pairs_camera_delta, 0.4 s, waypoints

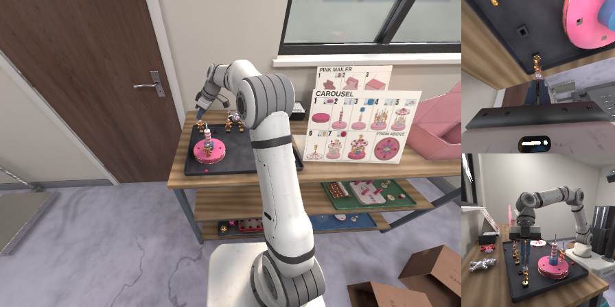R -154 -185 759, -46 54 70, -26 68 -69, 4. Base. Camera 518, 0 -71 -71

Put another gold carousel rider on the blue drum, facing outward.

position x=+0 y=-19 z=-22 rotation rx=+0.0 ry=+0.9 rz=+0.9 grip=-4 | base forward=+0 left=+0 turn_left=+0.0
